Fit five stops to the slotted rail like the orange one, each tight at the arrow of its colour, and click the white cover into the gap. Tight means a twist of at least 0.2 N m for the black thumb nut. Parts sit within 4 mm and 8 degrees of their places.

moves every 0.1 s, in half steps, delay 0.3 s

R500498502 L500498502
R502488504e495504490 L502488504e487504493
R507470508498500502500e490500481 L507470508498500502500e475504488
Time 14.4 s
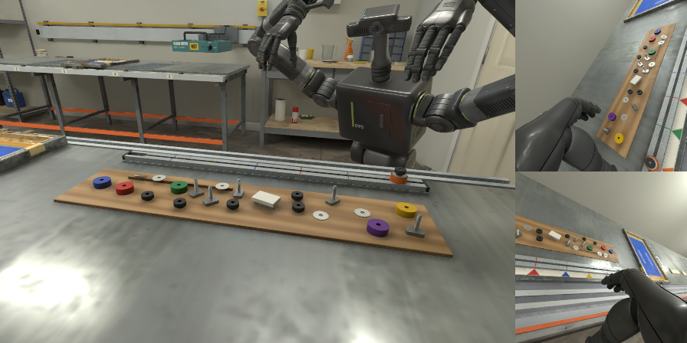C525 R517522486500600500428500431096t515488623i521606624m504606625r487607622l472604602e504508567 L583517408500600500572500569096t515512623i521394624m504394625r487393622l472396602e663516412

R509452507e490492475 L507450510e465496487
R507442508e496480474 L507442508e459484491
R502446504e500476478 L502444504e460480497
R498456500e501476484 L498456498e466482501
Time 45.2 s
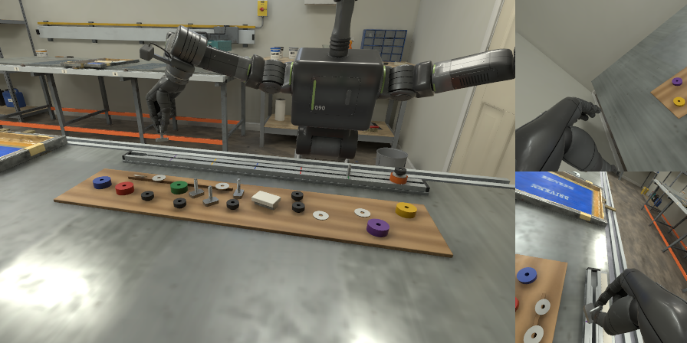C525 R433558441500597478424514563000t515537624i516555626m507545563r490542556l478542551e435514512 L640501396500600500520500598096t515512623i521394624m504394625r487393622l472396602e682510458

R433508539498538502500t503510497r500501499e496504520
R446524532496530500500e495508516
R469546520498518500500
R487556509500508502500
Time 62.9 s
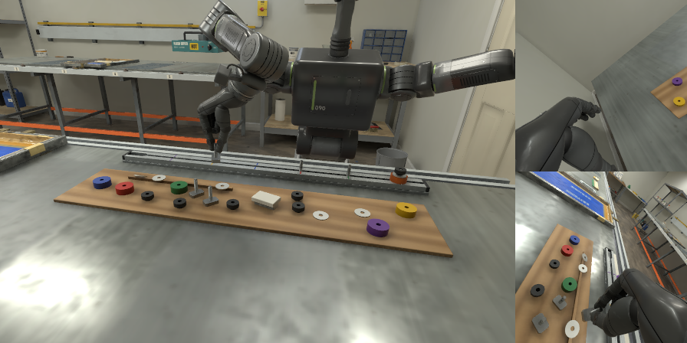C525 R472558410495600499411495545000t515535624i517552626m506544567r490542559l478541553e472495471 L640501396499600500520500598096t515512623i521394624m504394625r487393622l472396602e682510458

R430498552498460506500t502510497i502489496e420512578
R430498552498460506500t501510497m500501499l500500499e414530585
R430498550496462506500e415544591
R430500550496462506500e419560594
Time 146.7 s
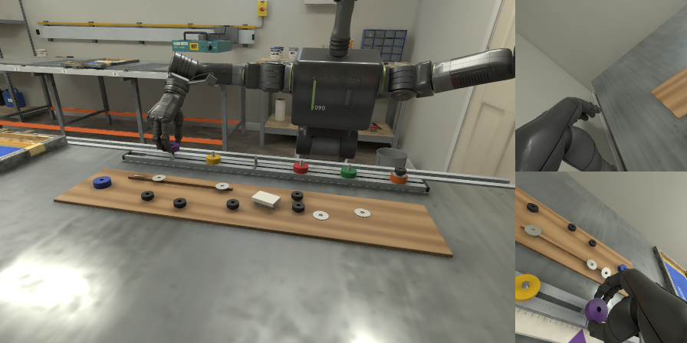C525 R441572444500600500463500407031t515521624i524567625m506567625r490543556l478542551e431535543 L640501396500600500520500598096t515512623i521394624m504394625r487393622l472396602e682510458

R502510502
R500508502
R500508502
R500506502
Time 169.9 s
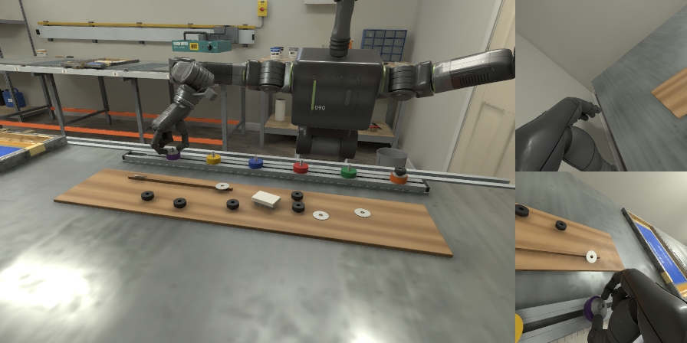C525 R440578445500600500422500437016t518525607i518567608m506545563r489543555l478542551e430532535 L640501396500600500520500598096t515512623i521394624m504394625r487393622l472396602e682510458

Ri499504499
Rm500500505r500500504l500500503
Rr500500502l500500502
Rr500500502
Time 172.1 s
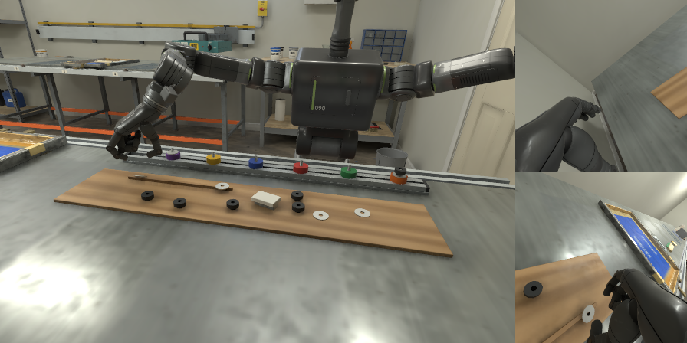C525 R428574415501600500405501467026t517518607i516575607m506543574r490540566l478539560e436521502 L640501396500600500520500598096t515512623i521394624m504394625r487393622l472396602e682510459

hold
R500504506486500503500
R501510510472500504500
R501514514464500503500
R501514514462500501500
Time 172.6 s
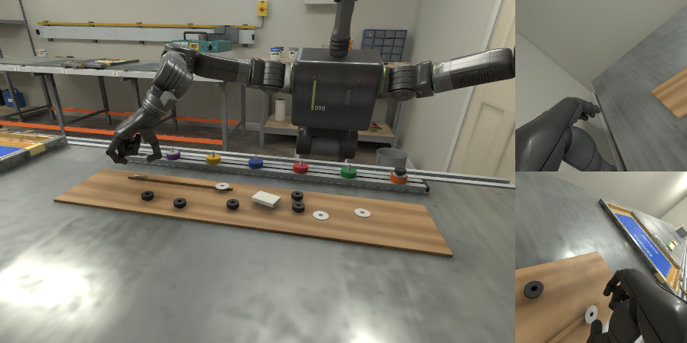C525 R428574415500600499406500467026t517518607i516575607m506543574r490540566l478539560e436521503 L640501396500600500520500598096t515512623i521394624m504394625r487393622l472396602e682510459

R501514514462500501500
R501516514462500503500
R501518510466500503500
R500522504472500502500
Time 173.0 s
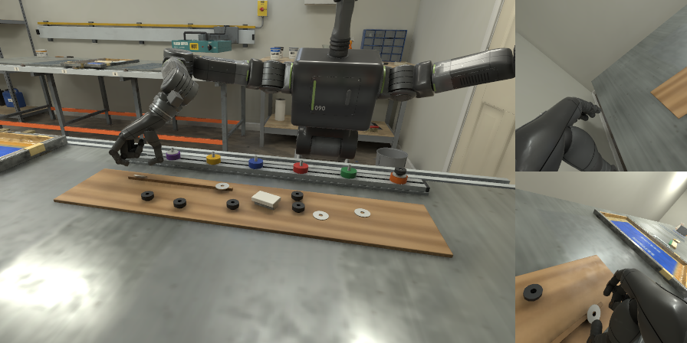C525 R428577416498597475406490469026t517518607i516575607m506543574r490540566l478539560e432527515 L640501396500600500520500598096t515512623i521394624m504394625r487393622l472396602e682510459

R500524496482500501500
R501524492e501500490
R502514494
hold
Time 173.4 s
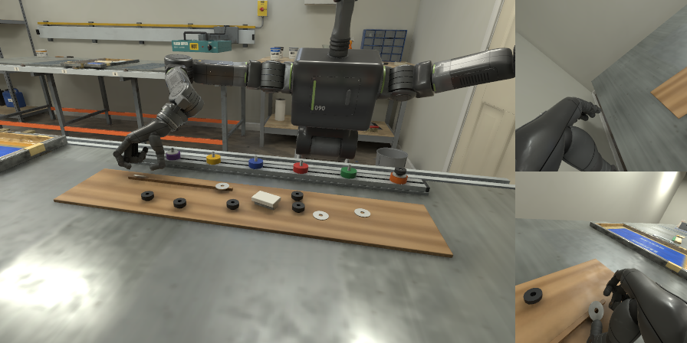C525 R427581417496589454406482472026t517518607i516575607m506543574r490540566l478539560e431531521 L640501396500600500520500598096t515512623i521394624m504394625r487393622l472396602e682510459

hold
Rt499500499
hold
Rt500504500i501495501
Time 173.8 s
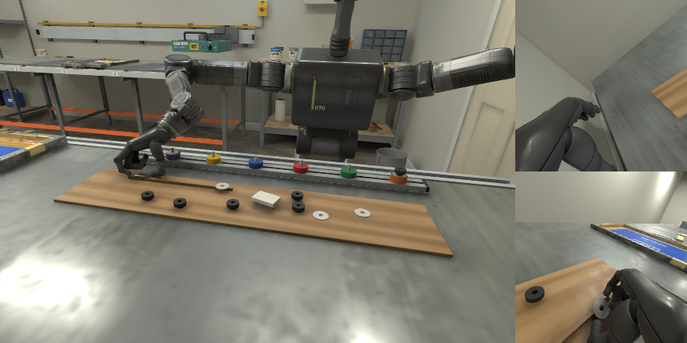C525 R428584415496588453406481472025t517519606i516575607m506543574r490540566l478539560e431531520 L640501396500600500520500598096t515512623i521394624m504394625r487393622l472396602e682510459

Rt500504500
Ri501495500
Rt500502500i501495500
Ri500495500
Rt500503500i500495500
Rt500504500i500495500
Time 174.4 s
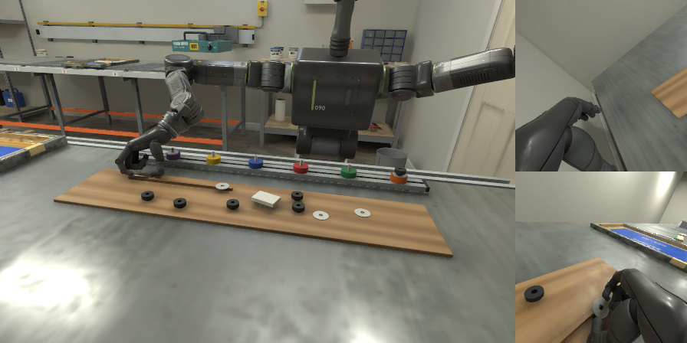C525 R428584416496588453406481472019t517522606i517570608m506543574r490540566l478539560e431531520 L640501396500600500520500598096t515512623i521394624m504394625r487393622l472396602e682510459

Rt500504500i500495500
Rt500501499i500498499
Rt500504498i501496497m500500499r500500499l501500498
Rt500507497i501493496m500500497r500500497
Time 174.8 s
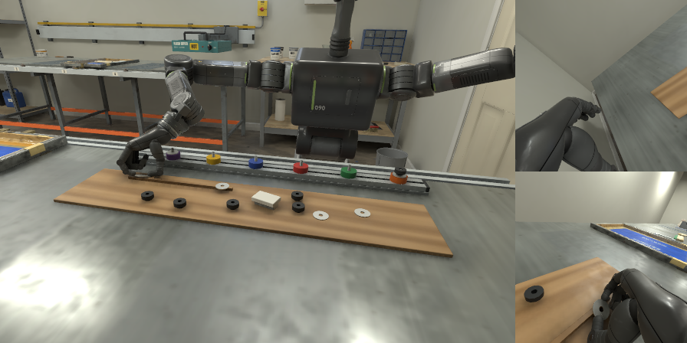C525 R428584416496588453406481472014t517524607i517565608m506543574r490540566l478539560e431531520 L640501396500600500520500598096t515512623i521394624m504394625r487393622l472396602e682510459

R500498500t500505498i501495497l501500497
Rt500503498i501495498m500500497r500500497
Rt500502499m500500497r500500497l501500498
Rt500501499i501496499m500500497l500500498
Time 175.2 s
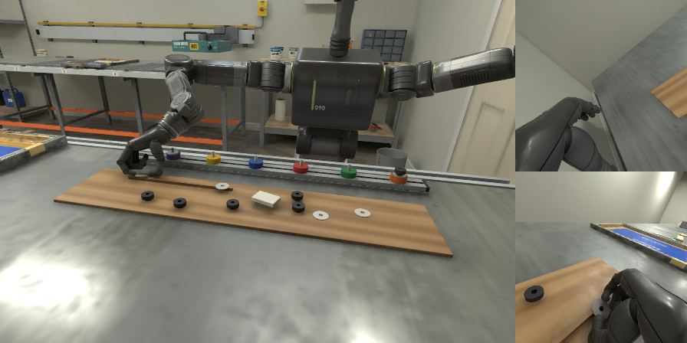C525 R428584416496588453406481472013t517526607i517565608m506543572r490540564l479539558e431531520 L640501396500600500520500598096t515512623i521394624m504394625r487393622l472396602e682510459

Rt500502498i501495498m500500497r500500497l500500498
Rt500501499m500500497l500500498
Rm500500497r500501498l500501498
Ri500496499m500501498
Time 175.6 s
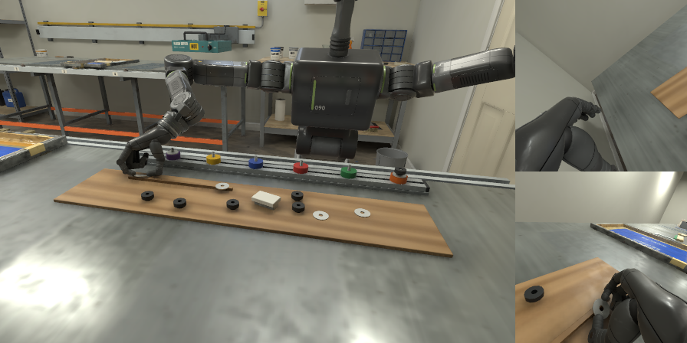C525 R428584416496588453406481472013t517526607i518565608m506543568r490540561l479540555e431531520 L640501396500600500520500598096t515512623i521394624m504394625r487393622l472396602e682510459

Rl500501499
Rr500501499
hold
hold
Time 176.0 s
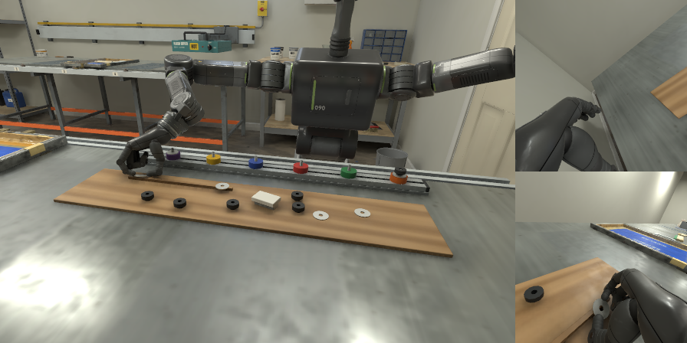C525 R428584415496588453406481472014t517526607i517565608m506544565r490541559l478541553e431531520 L640501396500600500520500598096t515512623i521394624m504394625r487393622l472396602e682510459

hold
R500480502
R500462502
R500448502
R502448504
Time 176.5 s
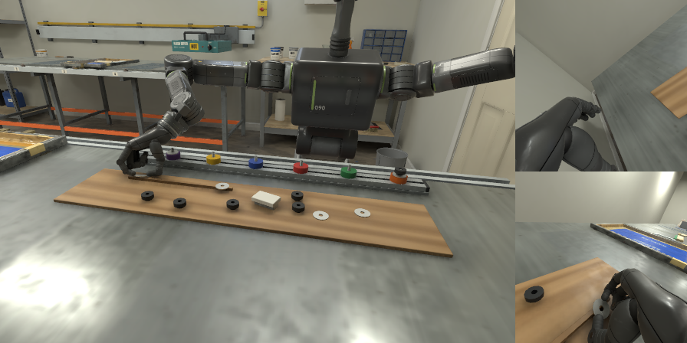C525 R428583416496588453406481472014t517526607i517565608m506544565r490541558l478541553e431531520 L640501396500600500520500598096t515512623i521394624m504394625r487393622l472396602e682510459

R511444507504500500500
R525446514508500499500
R552460530518500499500
R580480546526500498500
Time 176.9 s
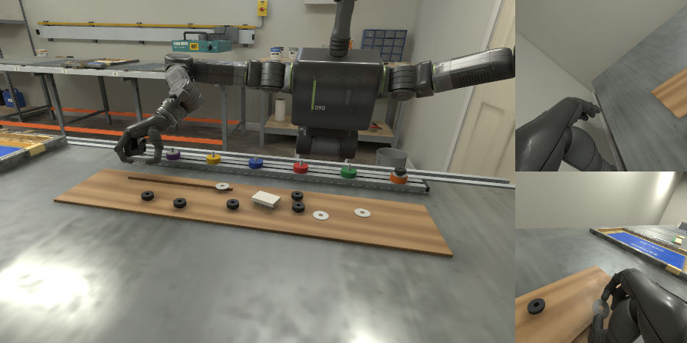C525 R428573416496589454406482472014t517526607i517565608m506544565r490541558l478541553e431529522 L640501396500600500520500598096t515512623i521394624m504394625r487393622l472396602e682510459

R594490555532500498500t499502498i501495498r500501499e504472472
R597496557534500497500t499503498i501494497m500500499l500501499e507470465
R599498559536500497500t499504498e515468455
R599500559536500497500t500505498i501493497m500501498r500501499l500501499e516466449 Le498502496
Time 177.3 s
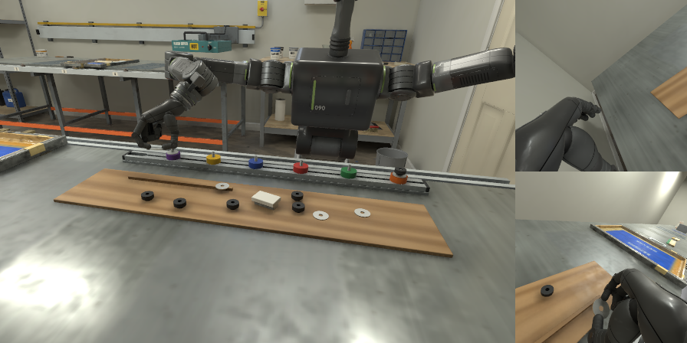C525 R442568425498595468406487470014t517526607i517565608m506544565r490541558l478541553e432525519 L640501396500600500520500598096t515512623i521394624m504394625r487393622l472396602e682509459

R590502553532500498500i501492496
R578508546528500498500t500506497r500501499l500500499
R553518532520500496500
R530526520512500497500
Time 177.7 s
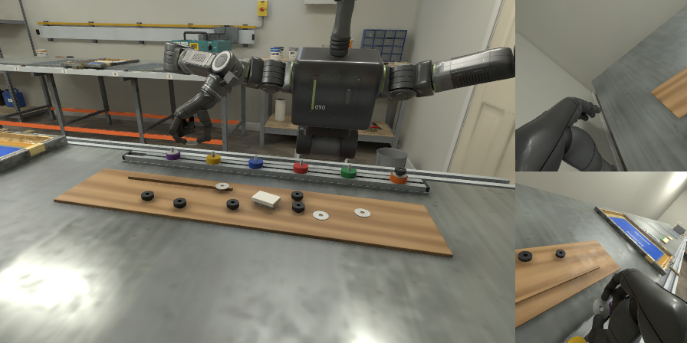C525 R461568437499600490405496468014t517526607i517565608m506545563r490543557l478542552e434519510 L640502396500600500520500598096t515512623i521394624m504394625r487393622l472396602e682510459

R511520509t500504497i501493497
Rt500502498i501495498
Rt500501498i501496498m500499501
Rr500499501l501499501
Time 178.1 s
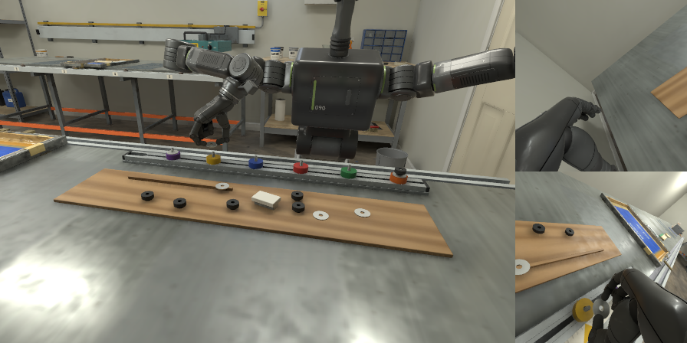C525 R469572442500600500405500468014t517526607i517565608m506545563r490543556l478542551e436518505 L640501396500600500520500598096t515512623i521394624m504394625r487393622l472396602e682510459

hold
R500500500m500500501
R502502496
R503504492
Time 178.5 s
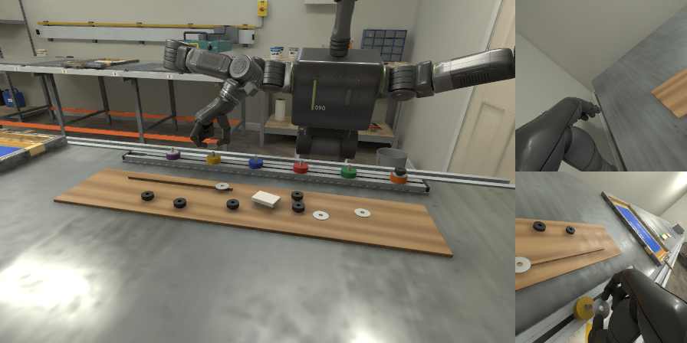C525 R469573442500600500405500468014t517526606i518565608m506544564r490542557l478541552e436518505 L640501396500600500520500598096t515512623i521394624m504394625r487393622l472396602e682510459

R505504492
R505504492
R504504494
R502506496
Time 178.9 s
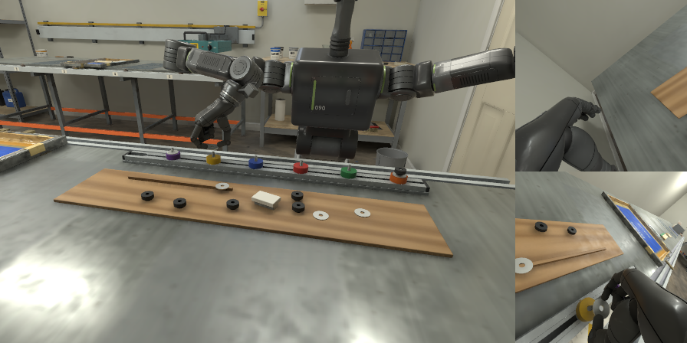C525 R469574440500600500405500468014t517526606i518565608m506545565r490542557l478541552e437518503 L640501396500600500520500598096t515512623i521394624m504394625r487393622l472396602e682510459

R502508498
R502510498
R500510500
R500510500
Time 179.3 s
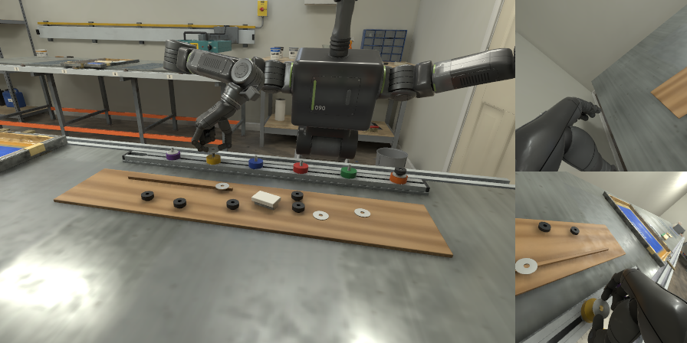C525 R470575439500600500405500468014t517526606i518565608m506545565r490542557l478541552e437518501 L640501396500600500520500598096t515512623i521394624m504394625r487393622l472396602e682510459

R500510502
R500510502
R500506502
hold
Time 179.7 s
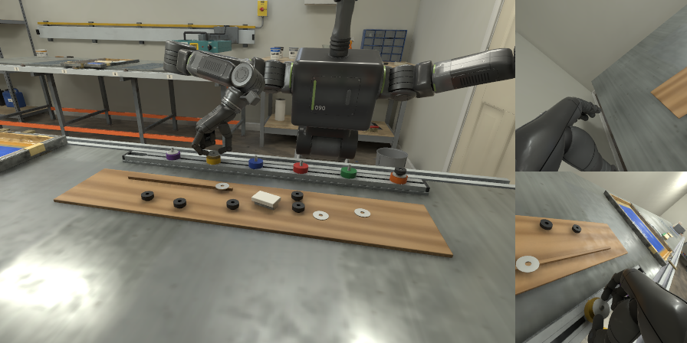C525 R470578438500600500405500468014t517526606i518565608m506545565r490542557l478541552e437519501 L640501396500600500520500598096t515512623i521394624m504394625r487393622l472396602e682510459

hold
Rt500501499i500498499
Rt500501500i500499500
Rt500499500i500501500
Rt500498500i500502500
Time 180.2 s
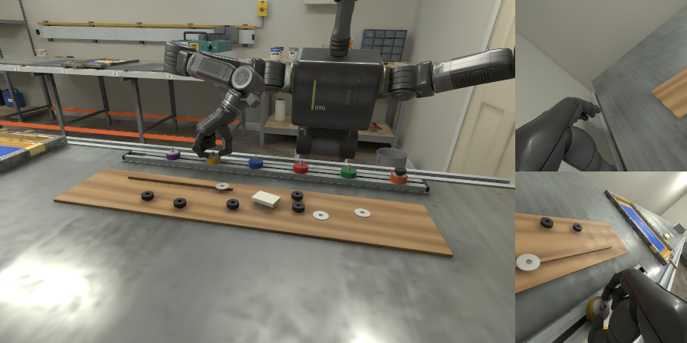C525 R470579438500600500405500468014t517526606i518565608m506545565r490542557l478541552e437520500 L640501396500600500520500598096t515512623i521394624m504394625r487393622l472396602e682510459

Rt500497500i500503500
Rt499495500i499506500m500500502r500499502l500500501
Rt499494500i499508500m500499505r500499504l500499504
Rm500499507l500499503
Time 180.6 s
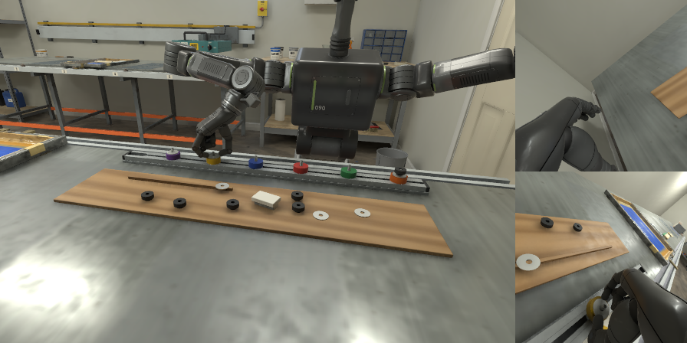C525 R470579438500600500405500468016t517524606i518567608m506545565r490542557l478541552e437520500 L640501396500600500520500598096t515512623i521394624m504394625r487393622l472396602e682510459

Rm500500506l501498503
Rm500500504r500500502l501499503
Rm500500503l501499503
Rr500500502l500500502
